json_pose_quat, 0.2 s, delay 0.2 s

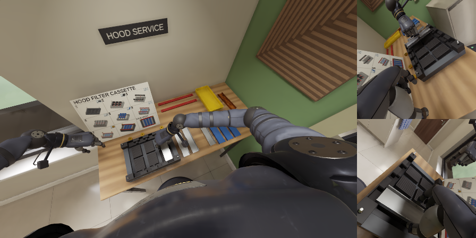R 374 -14 75, 7 1 -100, -8 100 0, 25, tips 15 20 124, 15 74 125, 7 45 63, -10 42 56, -22 42 51. L 438 329 137, 0 0 -100, -7 100 0, 40, tips 15 -9 124, 15 -84 126, 6 -44 74, -10 -40 66, -21 -39 60. Base. Head -18 58. Camera 116 -21 748, 50 -16 -85, -31 -95 0
{"right": {"position": [0.374, -0.014, 0.075], "rotation": [0.033, -0.041, 0.999, 0.002], "gripper": 0.025, "thumb": [0.015, 0.020, 0.124], "index": [0.015, 0.074, 0.125], "middle": [0.007, 0.045, 0.063], "ring": [-0.010, 0.042, 0.056], "little": [-0.022, 0.042, 0.051]}, "left": {"position": [0.438, 0.329, 0.137], "rotation": [0.001, -0.037, 0.999, 0.000], "gripper": 0.040, "thumb": [0.015, -0.009, 0.124], "index": [0.015, -0.084, 0.126], "middle": [0.006, -0.044, 0.074], "ring": [-0.010, -0.040, 0.066], "little": [-0.021, -0.039, 0.060]}, "base": [0.000, 0.000, 0.000], "head": [-0.315, 1.013]}

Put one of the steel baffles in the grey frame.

{"right": {"position": [0.373, -0.016, 0.067], "rotation": [0.012, -0.041, 0.999, 0.003], "gripper": 0.009, "thumb": [0.016, 0.030, 0.122], "index": [0.016, 0.063, 0.123], "little": [-0.021, 0.041, 0.052]}, "left": {"gripper": 0.039, "middle": [0.006, -0.044, 0.073]}, "head": [-0.318, 1.011]}
